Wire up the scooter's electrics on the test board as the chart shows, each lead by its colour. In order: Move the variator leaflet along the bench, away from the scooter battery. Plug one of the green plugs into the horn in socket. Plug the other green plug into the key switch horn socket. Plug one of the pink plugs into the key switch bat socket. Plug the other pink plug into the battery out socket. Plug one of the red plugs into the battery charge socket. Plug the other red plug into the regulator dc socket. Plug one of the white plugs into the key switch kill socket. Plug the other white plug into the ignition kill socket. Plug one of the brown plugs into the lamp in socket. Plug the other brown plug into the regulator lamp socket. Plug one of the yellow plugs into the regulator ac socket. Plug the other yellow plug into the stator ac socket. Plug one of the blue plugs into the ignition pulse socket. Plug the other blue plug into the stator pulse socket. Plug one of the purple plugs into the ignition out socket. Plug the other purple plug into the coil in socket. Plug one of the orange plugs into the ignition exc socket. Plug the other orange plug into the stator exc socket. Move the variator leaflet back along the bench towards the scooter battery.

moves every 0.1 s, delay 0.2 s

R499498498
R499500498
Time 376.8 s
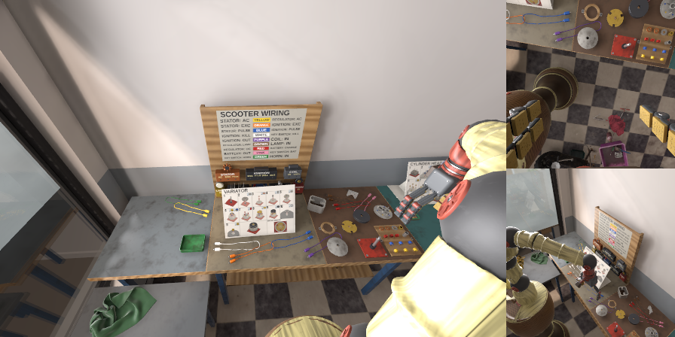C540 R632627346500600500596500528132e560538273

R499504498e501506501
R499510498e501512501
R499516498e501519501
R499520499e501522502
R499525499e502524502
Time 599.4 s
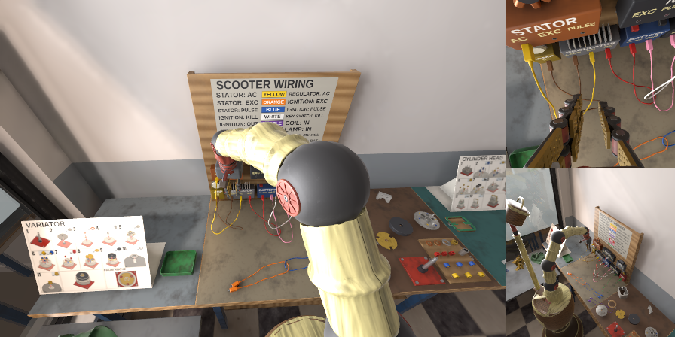C540 R488654389503598518599500483023e527543290

R553515476500513499500
R553515476499513500500
R553515477499513500500
R554515479499513499500
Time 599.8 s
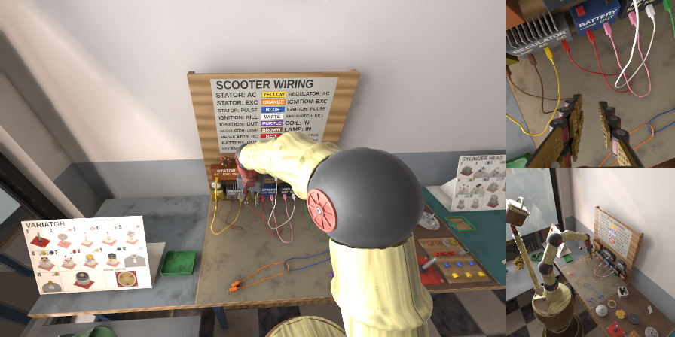C540 R509661380506598517594500466023e535540283

R555516481500513499500
R555516483500514499500
R556516485500514499500
R556516487499514499500
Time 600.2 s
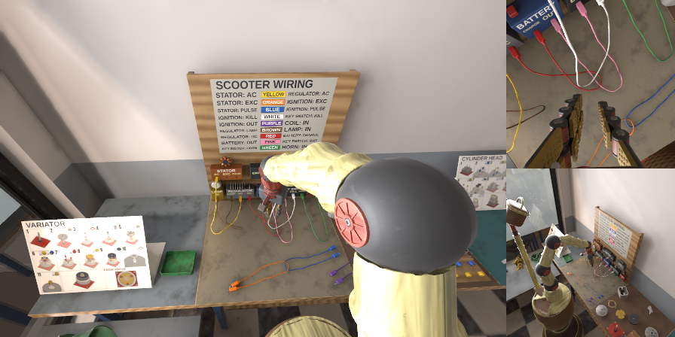C540 R527667374508598516587500452023e540540278

R556516488499514499500
R556516489500514499500
R557517488500514499500
R557516488500514499500
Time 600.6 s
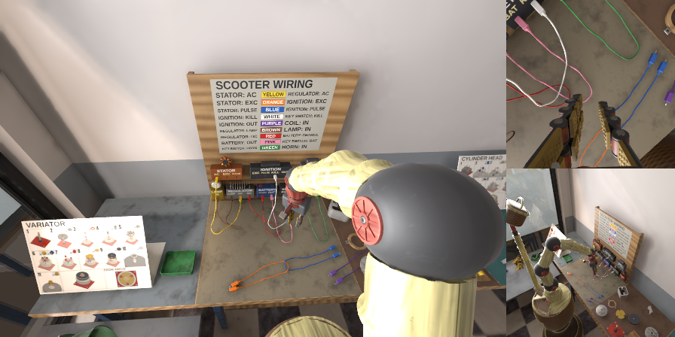C540 R552675368511599512575500434023e544541279

R556516489500514499500
R555516489500513499500
R550515490500512499500
R543512491500511499500
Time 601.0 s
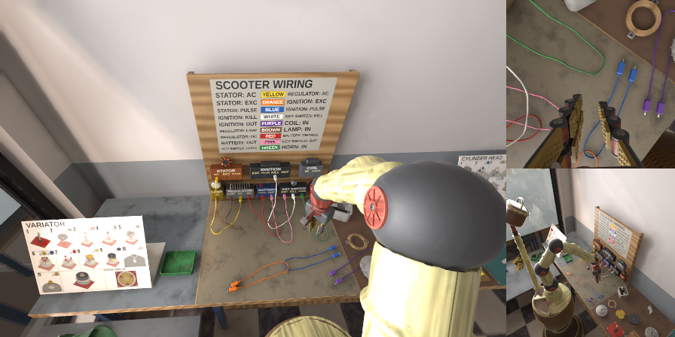C540 R571681365513599510563500422023e550543283

R530508493500508499500
R519505495500505499500
R509501498
hold
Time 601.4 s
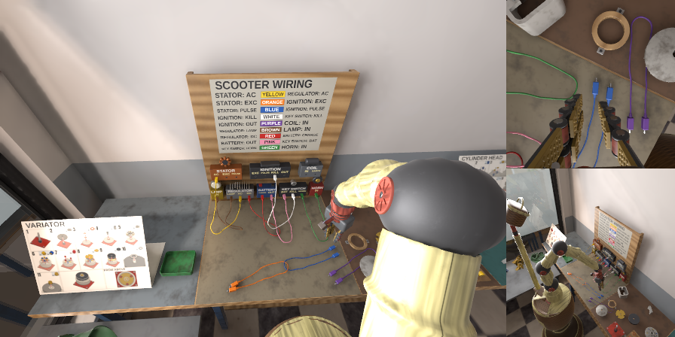C540 R586687361514599508552500414023e554544286

hold
hold
hold
hold
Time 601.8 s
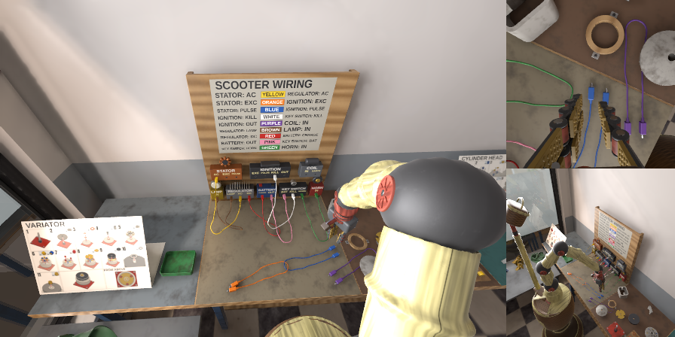C540 R588687361515599508551499414023e554545286

R498498499
hold
hold
hold
R500506499500502500500
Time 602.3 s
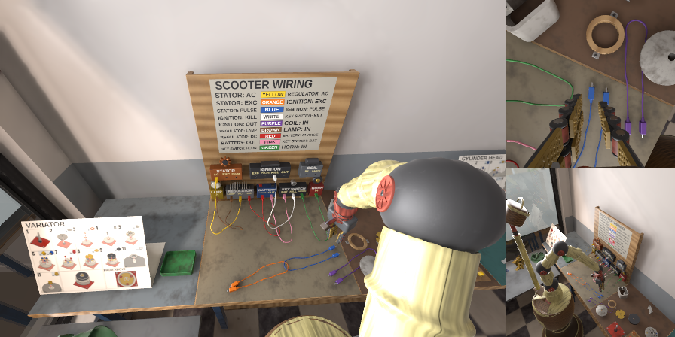C540 R588687361515599508551499414023e554545286

R500515499500504500500
R500528499500507500500
R501534499500508500500
R500537498500507500500
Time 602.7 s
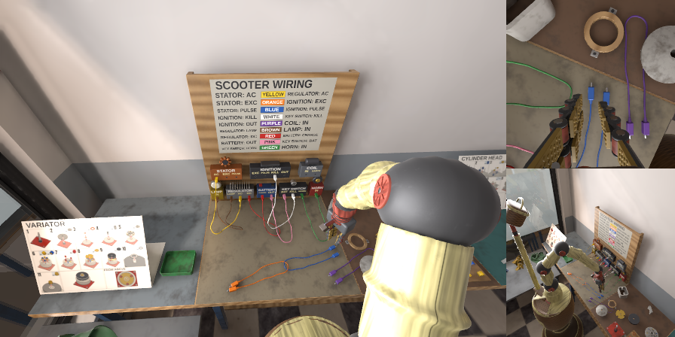C540 R588693362515599507546499411023e555547291

R500533498
R499526499
R499519498
R499511499
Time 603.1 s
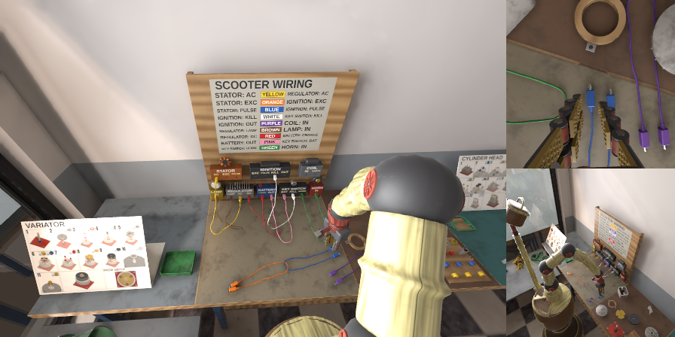C540 R588708361515599506541499409023e558553299

R500507498
R500503498500501499477
hold
hold
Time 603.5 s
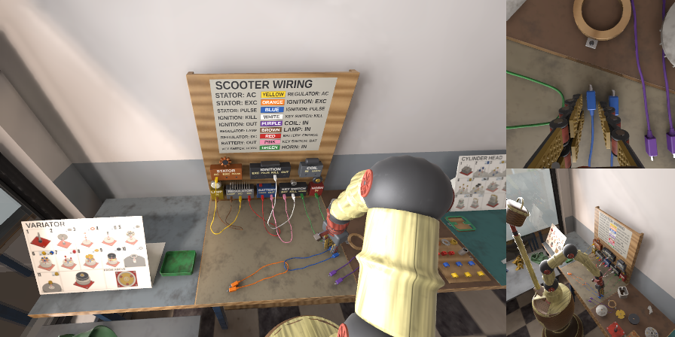C540 R588709362515599507541500409023e559555302

hold
hold
R501503497
hold
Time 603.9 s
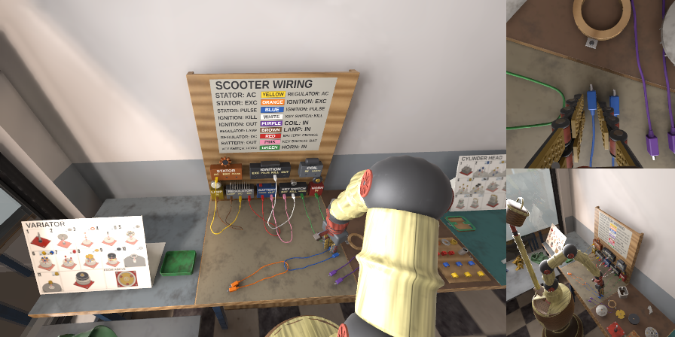C540 R588709362515599507540500408014e559555302

hold
hold
hold
hold
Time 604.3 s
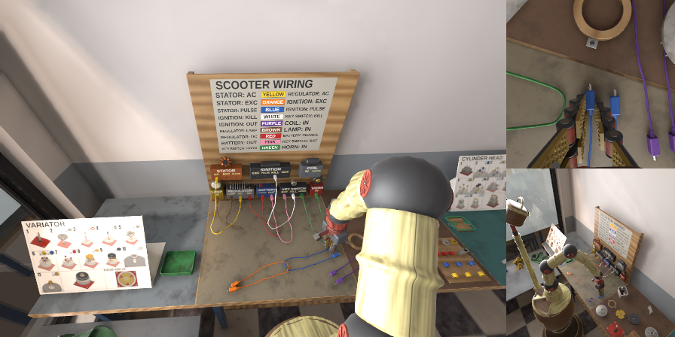C540 R588710362516599507540500408012e559555302

hold
hold
hold
R501499496
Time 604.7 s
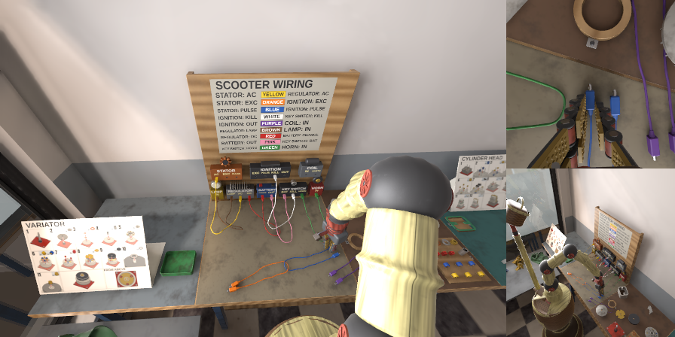C540 R588710362516599507540500408011e559555302

R501494496
R500482497500499500500
R497468499500498500500
R491455497500495500500
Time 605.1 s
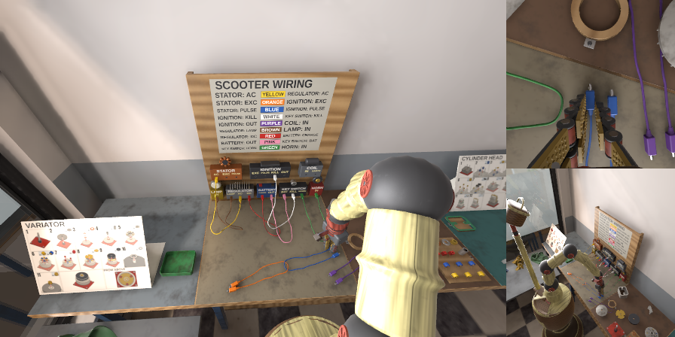C540 R588707361516599506540499409011e558554299

R484449495500492500500
R477446493500488500500
R472446492499484500500
R469447492499482501500
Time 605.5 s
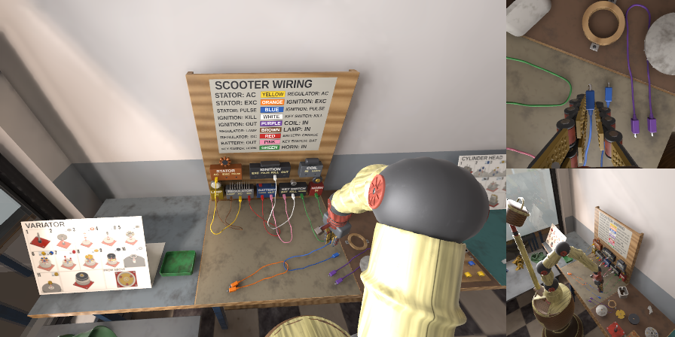C540 R583689360516598509550500413011e552545285

R468447492499482501500
R467448491499482501500
R466448490499483501500
R464450488499483501500
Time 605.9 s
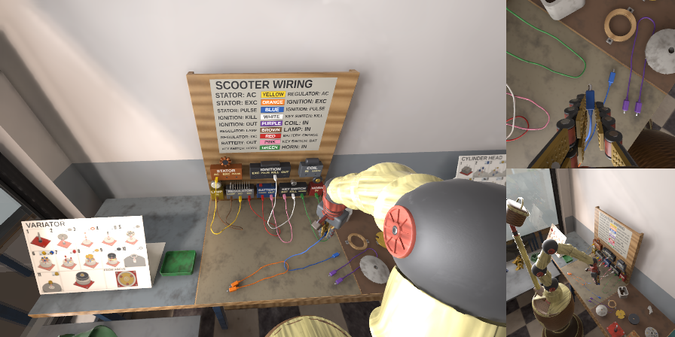C540 R570668357514598512569499428011e546538267

R464450488500484501500
R463451488500485501500
R463451488499486501500
R463451488499486501500
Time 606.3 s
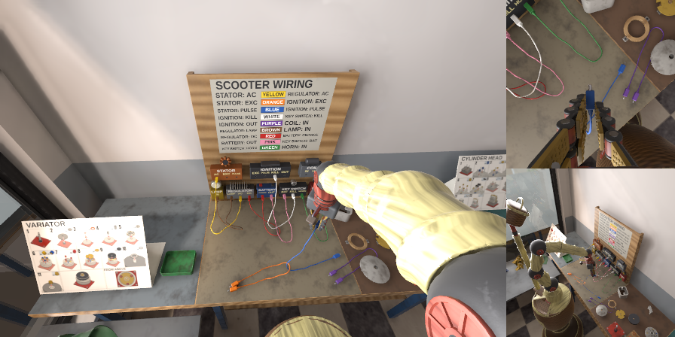C540 R554647352511598515584499446011e544536249

R463451488499485501500
R463452488499485501500
R463451488499485501500
R464450488499486501500
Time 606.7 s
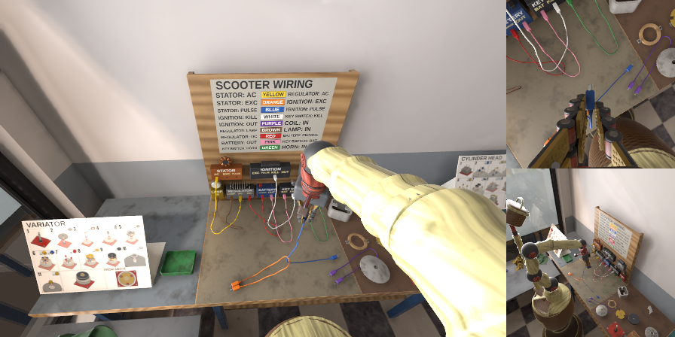C540 R541630348508598516592498462011e546535237

R467449489499486501500
R471447491500486501500
R475445493500486501500
R478443495499486501500
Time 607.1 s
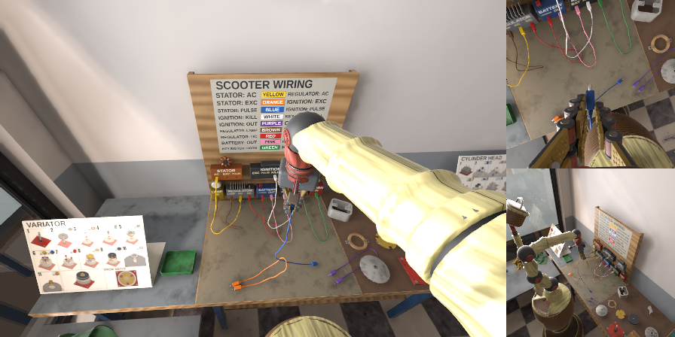C540 R527608343505598517598498483011e550535231

R481441496499487501500
R482440497499487501500
R483441497500487501500
R485446497500488500500
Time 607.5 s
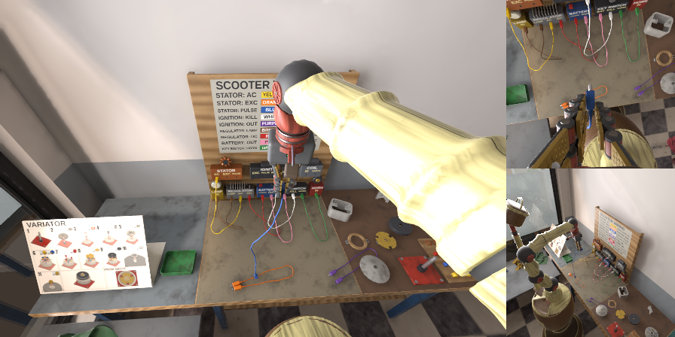C540 R519585342501599517600499501011e552534232

R488453497500490500500
R491466498500492500500
R495478498499495501500
R498488499
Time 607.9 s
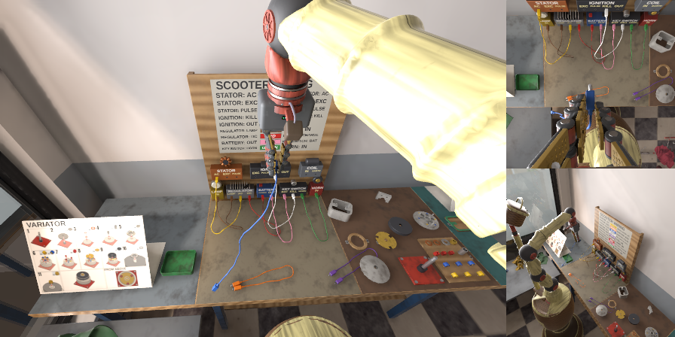C540 R514570341499598517599499512011e552533237

R501495499500499500500
hold
hold
R502498499
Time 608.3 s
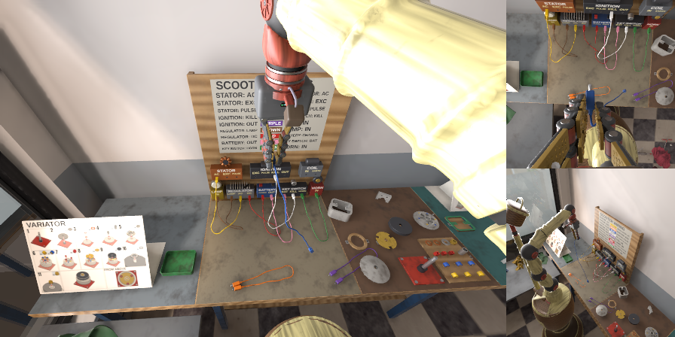C540 R513568341499599517599499515011e551532237

hold
hold
R503499500
R504499499
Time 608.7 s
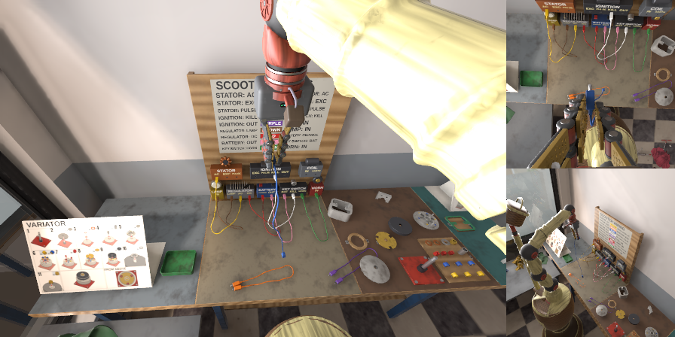C540 R513567341499599517599499515011e551532238

hold
hold
hold
hold
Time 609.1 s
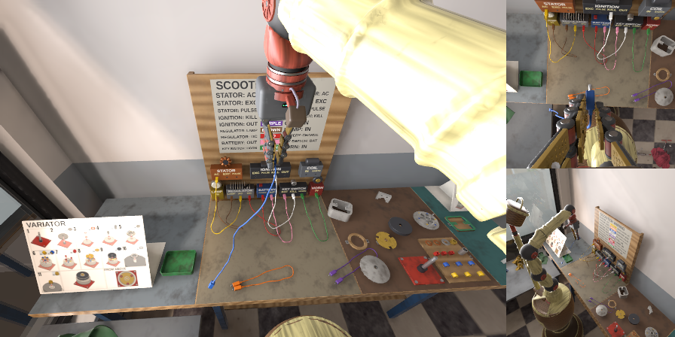C540 R514568341499599517599499515011e551532237

hold
hold
R497498502
R490498506
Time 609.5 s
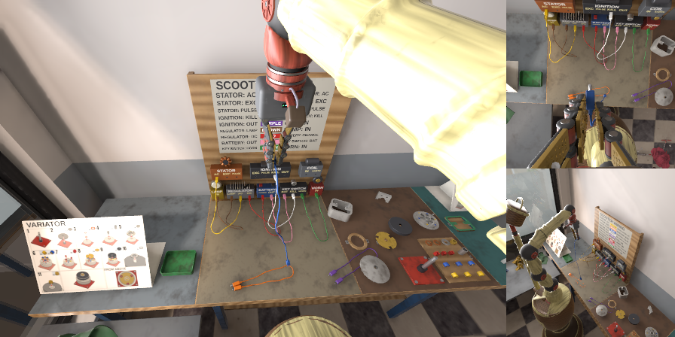C540 R514568341499599517599499515011e551532237

R479499513
R470500519500501501500
R461502524
R457505526500501501500
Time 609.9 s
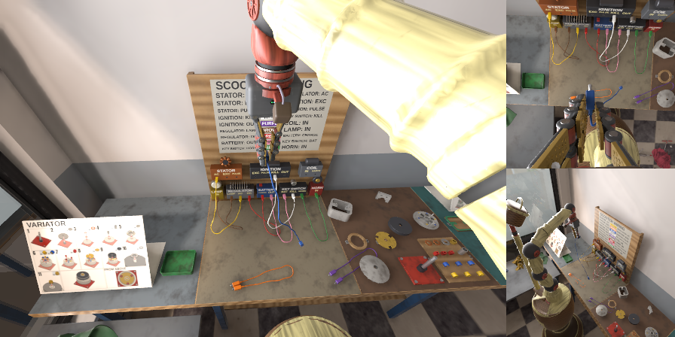C540 R506567346499599517599499514011e549531245

R456512526
R459520524501501501500
R465530520
R473538516501501501500
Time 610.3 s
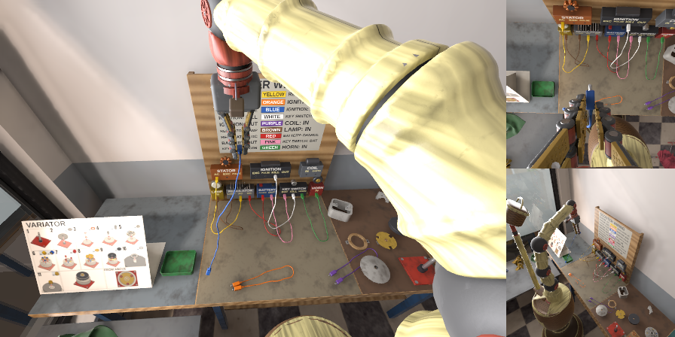C540 R489572356499599517599498513011e542531259

R482546513501501501500
R489550511501501501500
R498551512501501501500
R508548515
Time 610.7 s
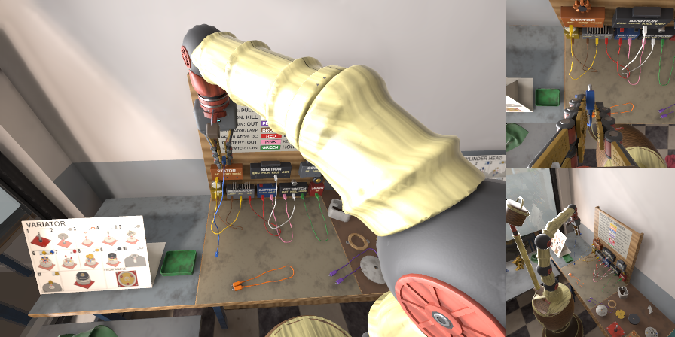C540 R479590362500599517599498512011e539532264

R519545520501501501500
R527542524501501501500
R532540526
R534539527501501500500
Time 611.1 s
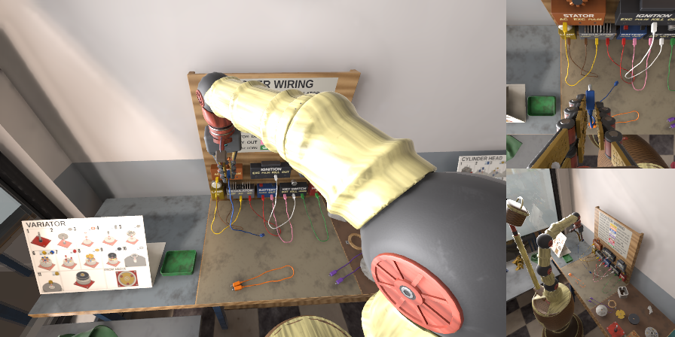C540 R484609370499598518599499510011e537533268

R535538528501502500500
R535538528
R535538528
R535539528501501499500
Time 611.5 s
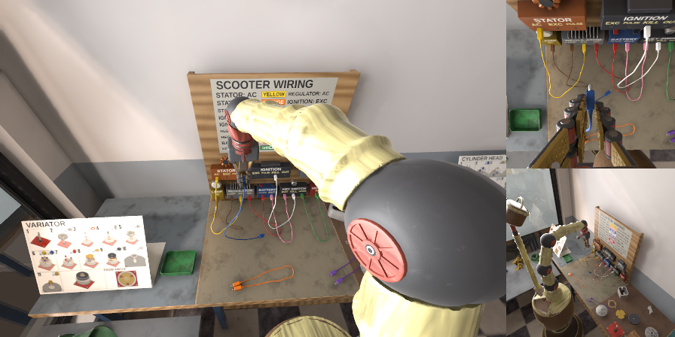C540 R496625381499598518600500508011e536535275

R535538528
R535538528501501500500
R531535528501501500500
R527532528
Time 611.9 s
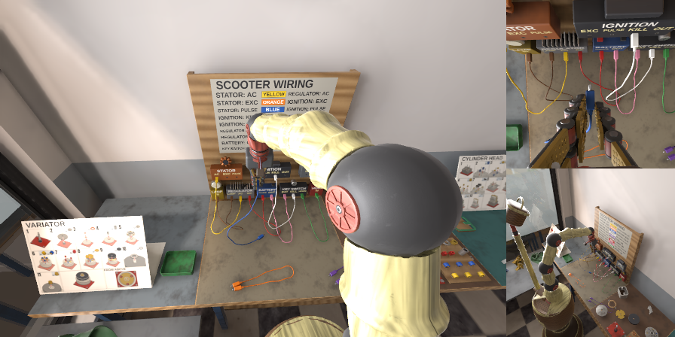C540 R509641393499598518600500507011e536539285

R519526528501501499500
R513521527
R506514524
R502510520
